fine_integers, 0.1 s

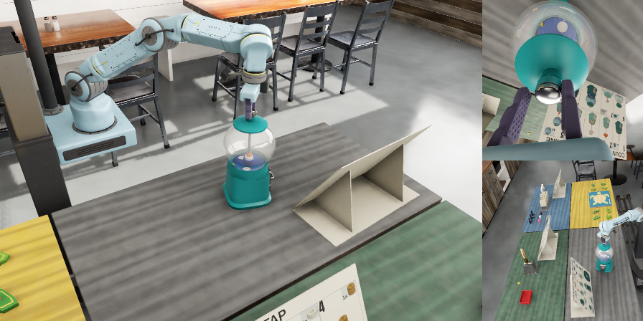R 403 -564 323, 0 1 -100, 73 68 0, 41. Base. Camera -203 -1424 879, 45 68 -58, 84 -53 3
40254,-56441,32275,-12460,-28808,-68,4085,0,0,0

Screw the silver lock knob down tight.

40045,-56426,32343,-11510,-29215,-60,182,-21,-1,0
